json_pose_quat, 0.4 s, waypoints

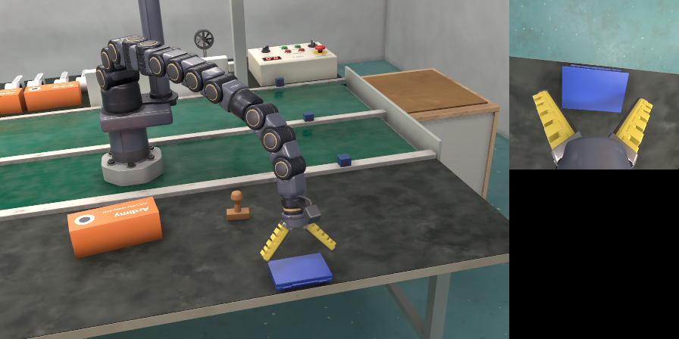R 555 308 44, 31 0 -95, 1 -100 0, 88. Camera 1419 74 687, -88 16 -45, 20 98 -5
{"arm": {"position": [0.555, 0.308, 0.044], "rotation": [0.000, -0.988, -0.003, -0.156], "gripper": 0.088}}

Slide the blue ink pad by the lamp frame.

{"arm": {"position": [0.561, 0.307, 0.038], "rotation": [0.003, -0.987, -0.002, -0.159]}}
